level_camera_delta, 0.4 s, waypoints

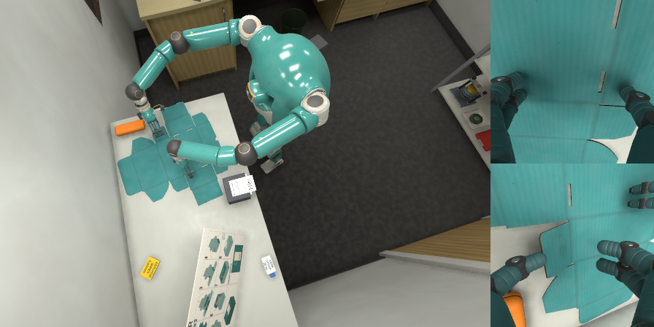R -451 1083 504, 17 92 -36, 39 -40 -83, 55, tips 0 -38 134, 12 35 135, -12 35 135. L -311 1127 335, -6 100 -2, 42 1 -91, 113, tips 0 66 145, 12 -64 147, -12 -64 147. Base. Camera 1145, -1 96 29, 100 1 0

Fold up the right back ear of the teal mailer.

R493522514506500502488t500508498i500494497m500494497 L500518499499500499485t500495502i500501501m500500500 B500500500
